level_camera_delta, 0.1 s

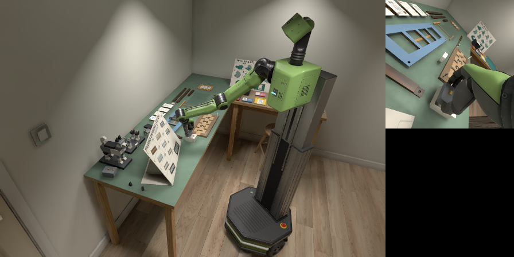R -13 1005 1412, 13 99 -8, 40 3 92, 43, tips 15 17 124, 24 75 126, 7 75 125, -10 43 56. Base. Camera 1072, 1 57 82, 100 -2 0

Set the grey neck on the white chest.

R501502500500500501485t501515498i500492499m500493498r500500500 B500500500
